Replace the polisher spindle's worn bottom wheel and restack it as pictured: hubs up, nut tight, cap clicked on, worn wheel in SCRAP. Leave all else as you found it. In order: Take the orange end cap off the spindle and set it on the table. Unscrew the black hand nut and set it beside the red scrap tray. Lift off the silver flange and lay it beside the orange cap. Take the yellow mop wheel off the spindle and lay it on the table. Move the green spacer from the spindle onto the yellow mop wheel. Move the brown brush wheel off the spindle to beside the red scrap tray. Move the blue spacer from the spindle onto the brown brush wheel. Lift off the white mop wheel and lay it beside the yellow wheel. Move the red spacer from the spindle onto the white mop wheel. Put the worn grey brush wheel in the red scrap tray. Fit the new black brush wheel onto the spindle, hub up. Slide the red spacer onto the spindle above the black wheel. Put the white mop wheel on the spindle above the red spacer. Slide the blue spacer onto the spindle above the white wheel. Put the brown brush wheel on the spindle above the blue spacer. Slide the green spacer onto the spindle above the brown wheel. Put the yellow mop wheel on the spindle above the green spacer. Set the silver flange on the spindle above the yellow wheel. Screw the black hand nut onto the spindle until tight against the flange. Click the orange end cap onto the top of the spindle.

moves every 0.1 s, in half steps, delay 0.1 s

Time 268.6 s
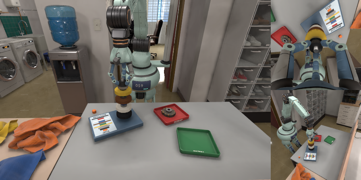C528 R486562393500600500426500567031t500476646i520511646m480512646e505463470

R500496500500610500500
R500496500500610500500
R500496500500586500500
R500496500500542500500
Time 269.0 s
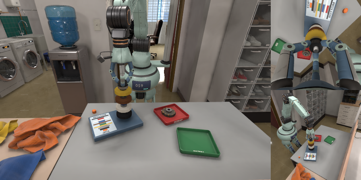C528 R486562393500600500497500600031t500476646i520512646m480512646e505463470

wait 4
R500494500
R500492500
hold
hold
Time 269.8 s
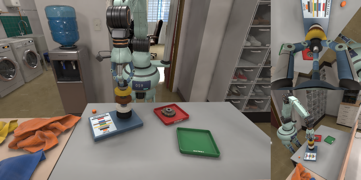C528 R486562393500600500508500600031t500476646i520512646m479512646e505463470

Rt500509496i487495494m512492494
Rt500499500i500499500m501500500
Rt500498500i502501500m498501500
Rt500496500i503502500m497501500
Rt500494500i505503499m495503499
Rt500496501i504503500
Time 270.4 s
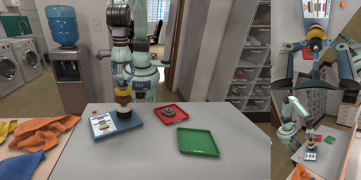C528 R486561393500600500508500600038t500473646i523513646m477513647e505462470

Rt500498500i503502500m497502500
Rt500499500
R500502502500492500500
R500504500500476500500
